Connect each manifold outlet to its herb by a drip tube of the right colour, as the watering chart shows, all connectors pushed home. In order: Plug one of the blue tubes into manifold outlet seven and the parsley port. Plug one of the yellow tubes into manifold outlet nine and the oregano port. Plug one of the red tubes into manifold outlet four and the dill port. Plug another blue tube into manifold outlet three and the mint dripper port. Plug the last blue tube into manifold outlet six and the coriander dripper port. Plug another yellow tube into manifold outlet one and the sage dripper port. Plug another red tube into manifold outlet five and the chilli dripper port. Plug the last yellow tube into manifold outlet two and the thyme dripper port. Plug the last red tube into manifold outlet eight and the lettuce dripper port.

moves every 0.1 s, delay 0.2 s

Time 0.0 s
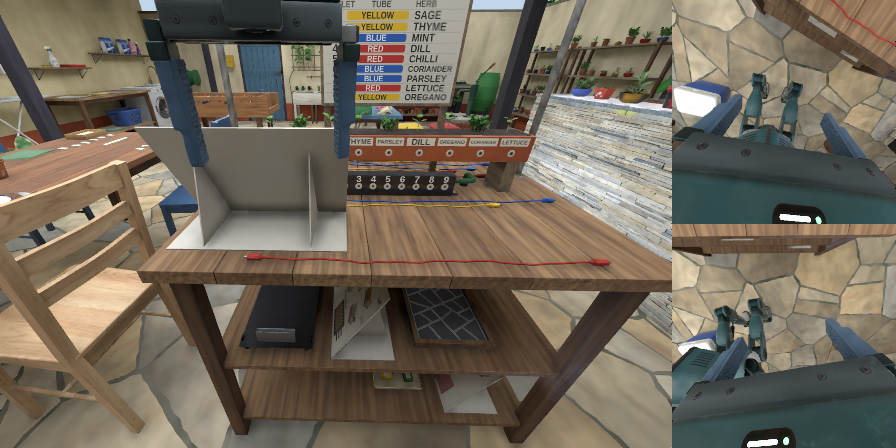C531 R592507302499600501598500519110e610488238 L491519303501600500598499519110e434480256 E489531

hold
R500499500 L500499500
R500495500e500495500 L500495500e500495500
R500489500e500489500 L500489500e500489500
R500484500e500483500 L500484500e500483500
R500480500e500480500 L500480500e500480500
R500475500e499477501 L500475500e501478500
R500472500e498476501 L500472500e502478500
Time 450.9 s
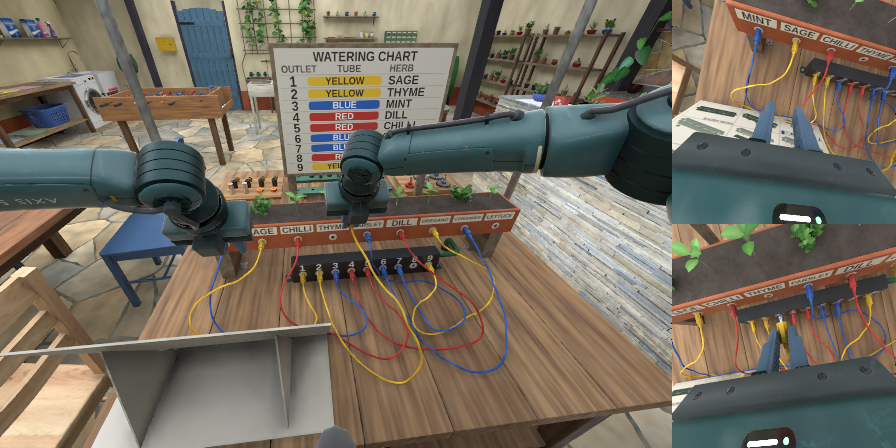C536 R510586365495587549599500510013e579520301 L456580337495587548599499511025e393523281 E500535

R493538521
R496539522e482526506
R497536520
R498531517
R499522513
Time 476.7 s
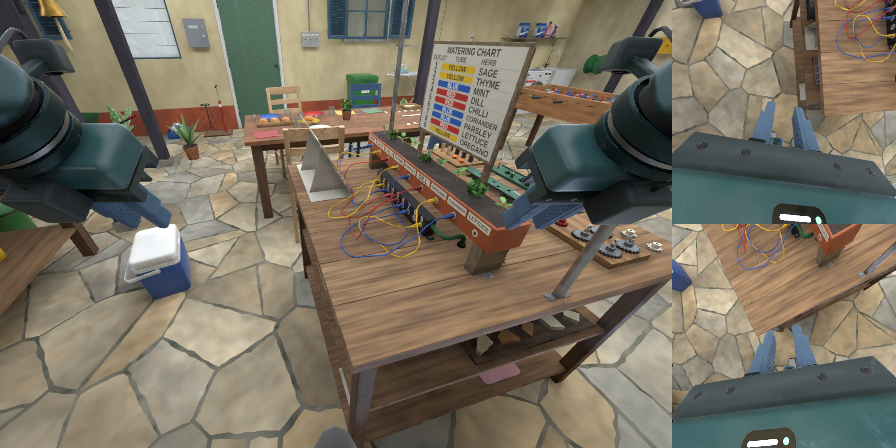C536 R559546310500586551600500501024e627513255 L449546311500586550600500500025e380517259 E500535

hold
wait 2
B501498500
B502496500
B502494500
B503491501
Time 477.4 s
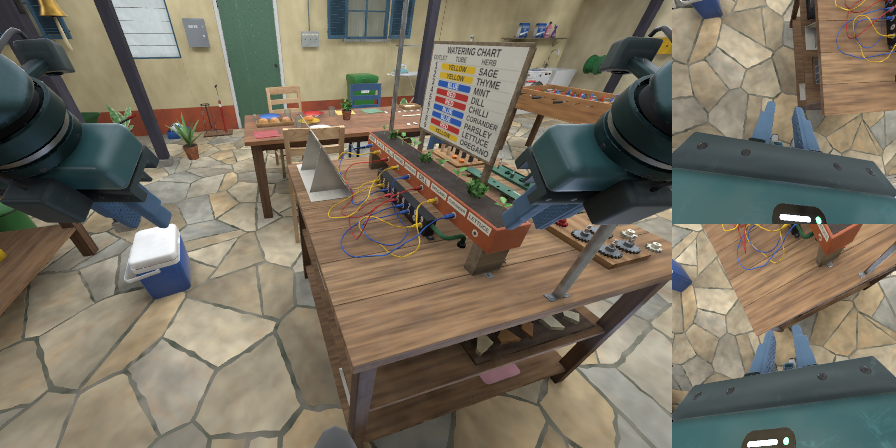C536 R559546310500586551600499501024e628513254 L449546311500586550600499500025e381517259 E500535

B504489501
B505486501
B506484500
B507482500
B508480501
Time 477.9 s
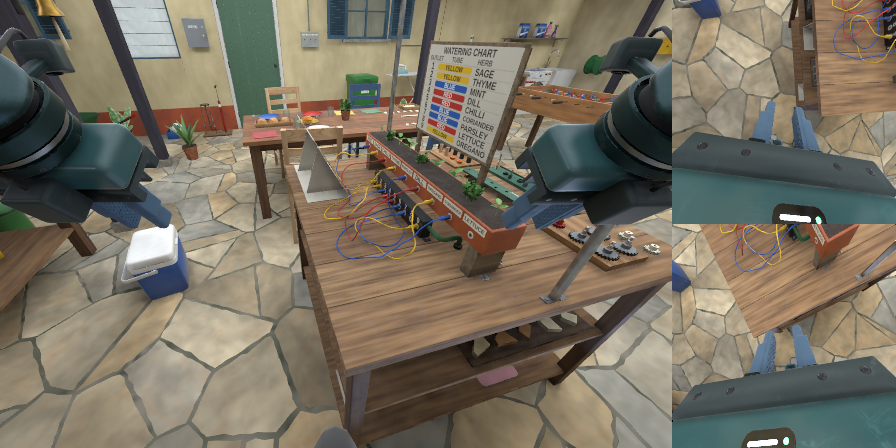C536 R559546310500586551600499501024e628513254 L449546311500586550600499500025e380517259 E500535

B508478501
B509476501
B510474501
B511472502
B511470501
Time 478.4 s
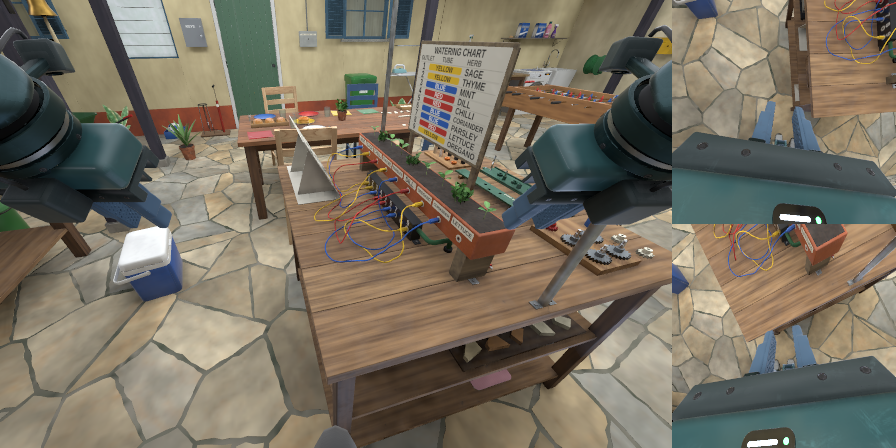C536 R559546310500586551600499501024e628513254 L449546311500586550600499500025e380517259 E500535

B511468501
B512467501
B513466502
B514464502
B514463502
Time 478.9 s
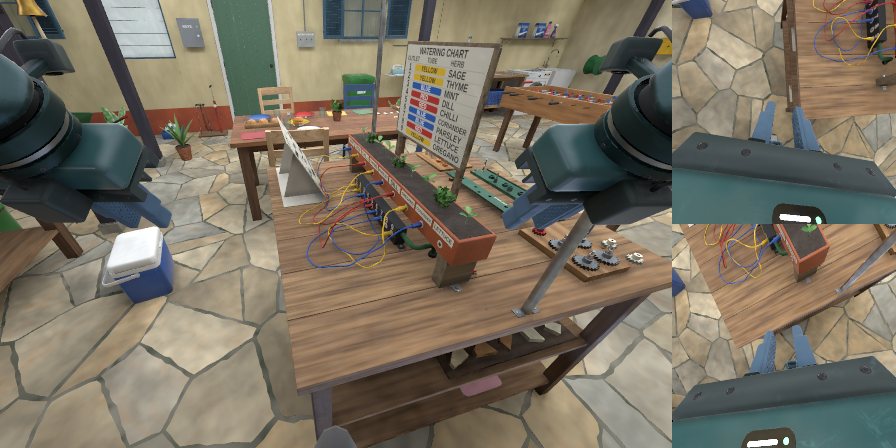C536 R559546310500586551600499501024e628513255 L449546311500586550600500500025e380517259 E500535

B514461501
B514461501
B515460502
B516460502
B516459502
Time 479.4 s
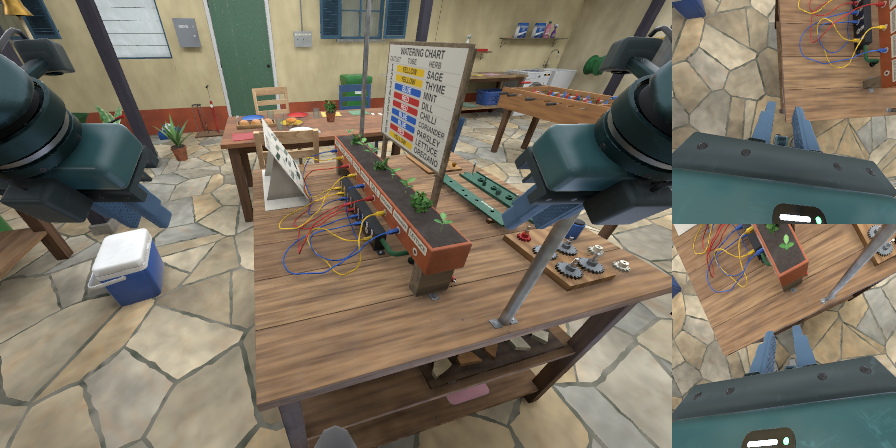C536 R559546310500586551600499501024e628513254 L449546311500586550600500500025e380517259 E500535

B516458502
B515458502
B515458502
B516458502
B516457502
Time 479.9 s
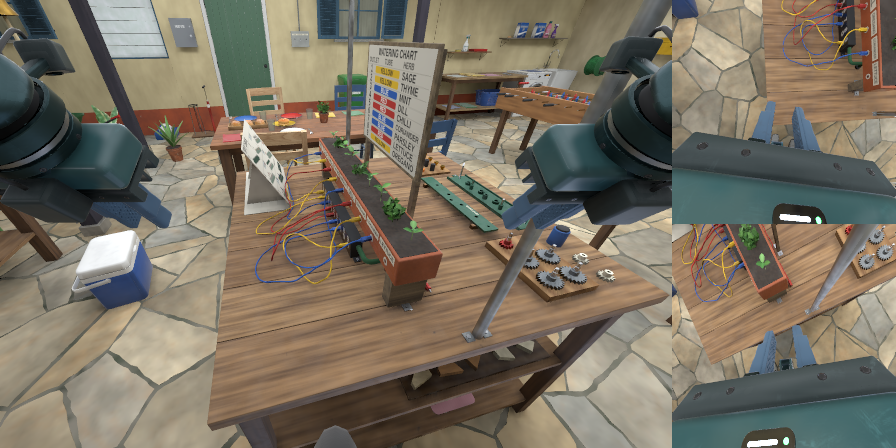C536 R559546310500586551600499501024e628513254 L449546311500586550600500500025e380517259 E500535

B516458501
B515459501
B516459502
B515460502
B515460502
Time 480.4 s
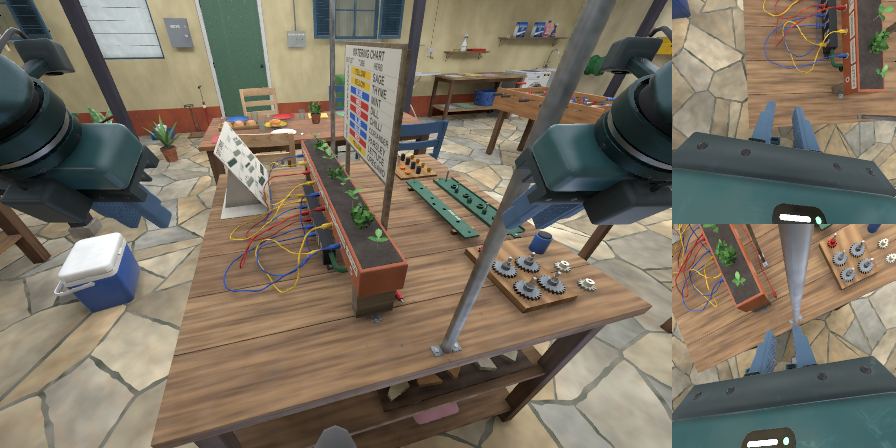C536 R559546310500586551600500501024e627513254 L449546311500586550600500500025e380517259 E500535

B514461502
B514462502
B514464501
B513465501
B513467501
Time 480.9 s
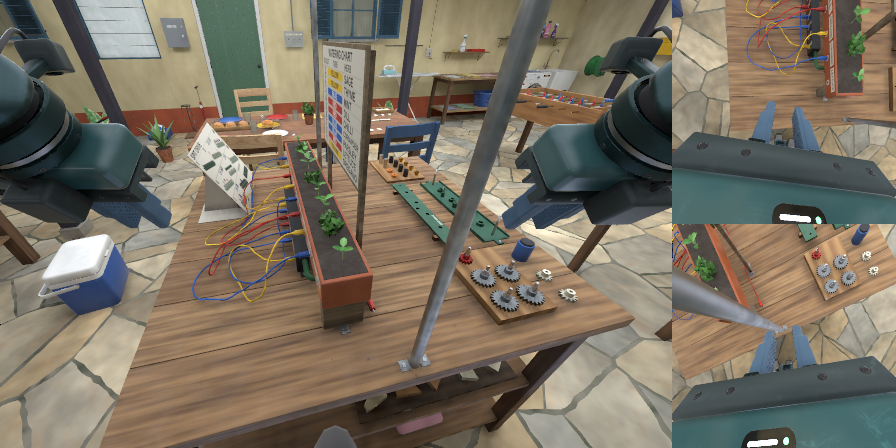C536 R559546310500586551600500501024e627513254 L449546311500586550600500500025e380517259 E500535

B512468502
B511470501
B510471501
B510473501
B510475502
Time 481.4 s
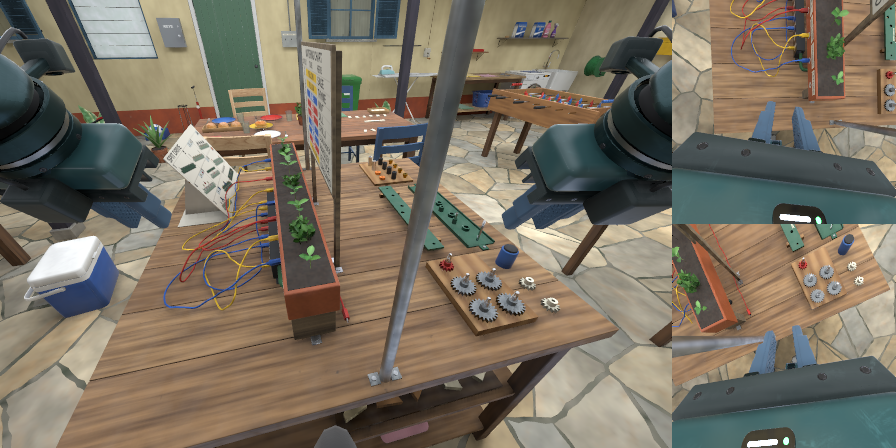C536 R559546310500586551600500501024e628513254 L449546311500587550600500500025e380517259 E500535

B509477501
B508479501
B507481501
B506483501
B505486500
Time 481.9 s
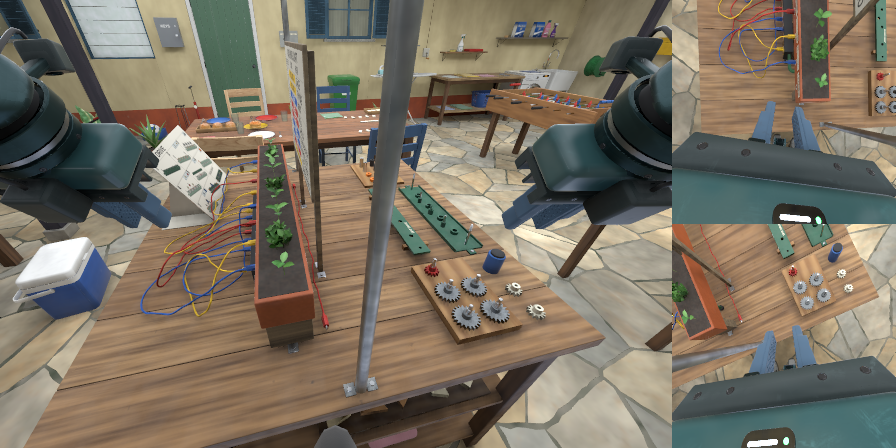C536 R559546310500586551600500501024e628513254 L449546311500587550600500500025e380517259 E500535

B504488500
B504490500
B503493501
B502495500
hold
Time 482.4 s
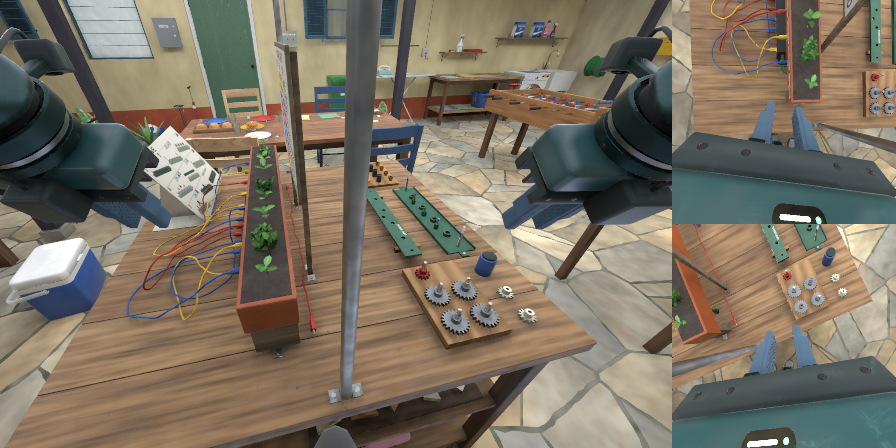C536 R559546310500586551600499501024e628513254 L449546311500586550600500500025e380517259 E500535

hold
hold
hold
hold
R500501500500499500525
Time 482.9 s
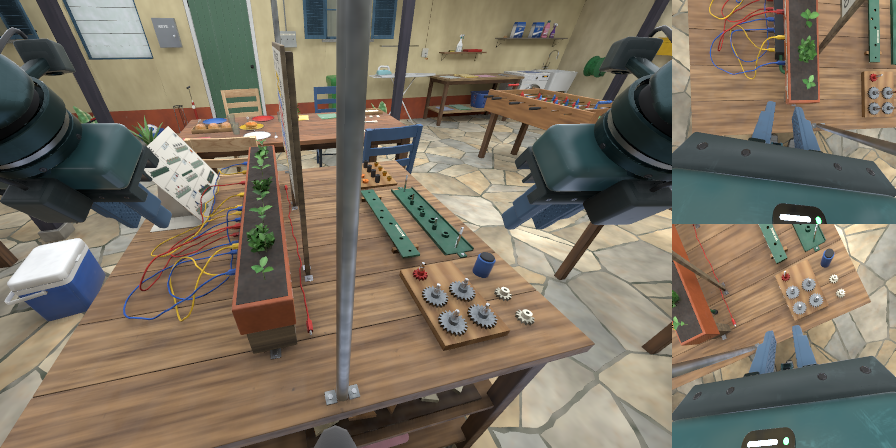C536 R559546310500586551600499501024e628513254 L449546311500586550600500500025e380517259 E500535

R496504502500497500500
R490509505500493500500
R482516509500486500500
R476523512500480501500
R469529516500474501500
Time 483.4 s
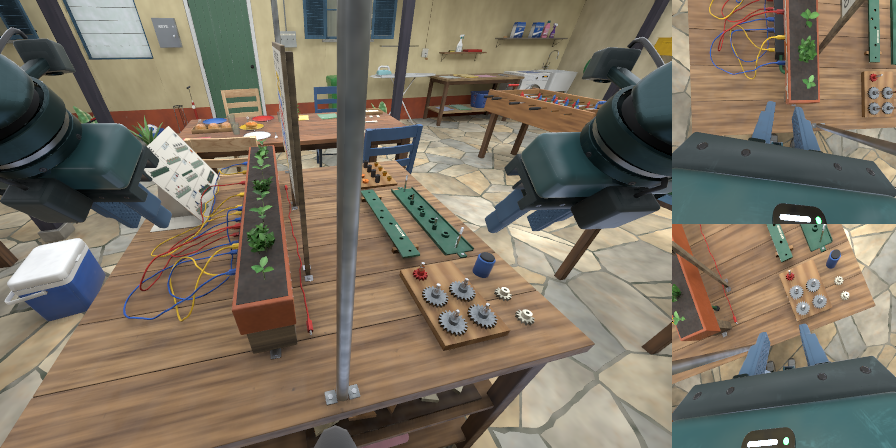C536 R557548311497586551600499508047e627513256 L449546311500586550600500500025e380517259 E500535

R465533518501471501500
R462535518501469501500e491509524
R462535517501469501500e489509526
R463535517501468501500e486511528
R463536517501469501500
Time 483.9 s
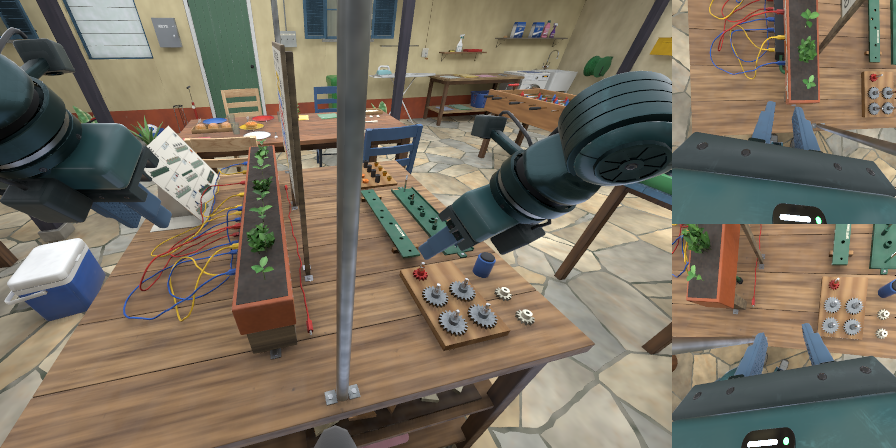C536 R539564320472586543584500554049e625518265 L449546311500586550600500500025e380517259 E500535

R463537518501469502500
R462538517500469503500
R462540517501470504500
R461542517501470506500
R461544518501471508500
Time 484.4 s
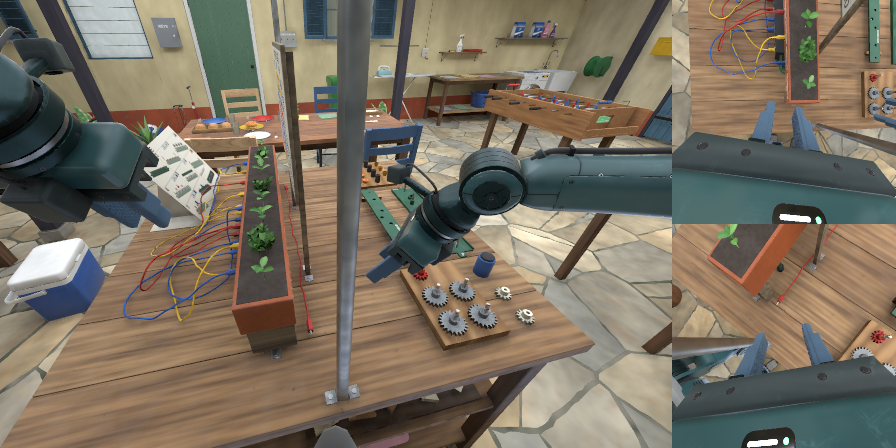C536 R520583329451584522543501590049e615526282 L449546311500586550600500500025e380517259 E500535

R460546518500471509500
R460547518500472509500e456552526
R461547517500473510500e449551522
R466546515501476509500
R472545512501480507500
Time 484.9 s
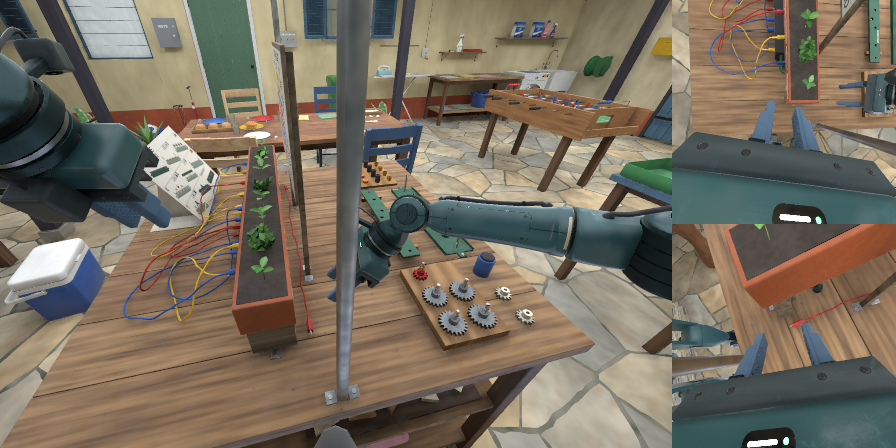C536 R500607338436576493492503600049e598549298 L449546311500586550600500500025e380517259 E500535

R481544508500486505500
R488542505500491503500
R495536502
R498529501
R500522501500500500500
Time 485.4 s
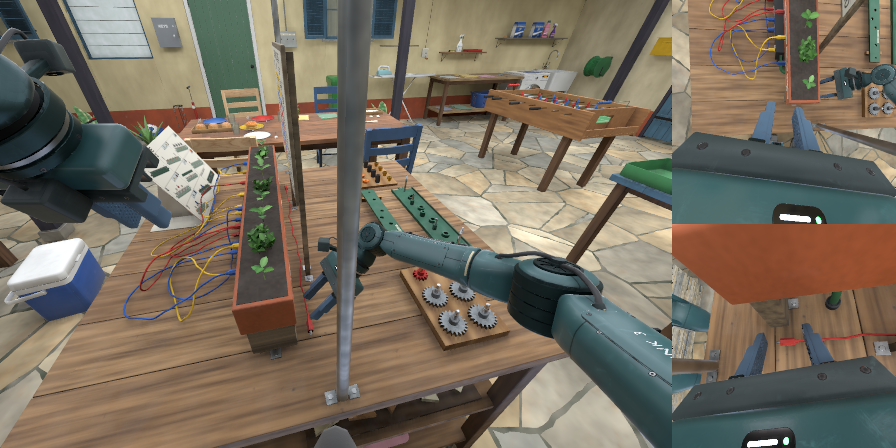C536 R489630343433570474464500593049e573570301 L449546311500586550600500500025e380517259 E500535

R500515500e493504499
R500507500
hold
hold
hold
